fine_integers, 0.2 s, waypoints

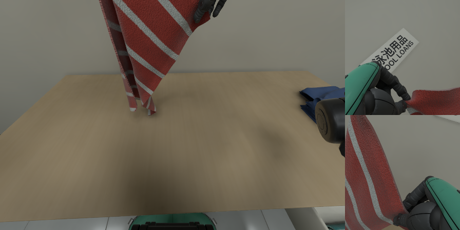R 494 -50 1162, 20 45 -87, 91 25 33, 0, tips 14 39 126, 19 53 126, 4 51 127, -12 47 122, -27 49 109. L 530 129 1336, 60 -32 -73, -51 56 -66, 0, tips 8 -43 122, 19 -50 124, 7 -45 63, -10 -43 56, -22 -42 51. Base. Head 0 35. Camera 189 0 1196, 66 0 -75, 0 -100 0
49398,-5042,116209,-17001,-24039,-7540,0,1441,3925,12621,1927,5275,12625,437,5129,12679,-1239,4677,12205,-2749,4860,10948,52991,12926,133639,-10320,23492,-7869,0,805,-4336,12221,1917,-5048,12415,691,-4485,6298,-1012,-4344,5567,-2187,-4187,5070,0,0,0,1,6121

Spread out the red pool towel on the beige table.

50168,-6841,117758,-17717,-24795,-7735,0,1703,6423,11735,1936,3735,12086,481,4324,12292,-1239,4670,12205,-2753,4941,10908,53356,12919,133385,-11191,23024,-7434,0,1679,-5951,11578,1981,-3482,11634,688,-4493,6300,-1026,-4372,5548,-2147,-4187,5067,-8,55,3,-62,6121
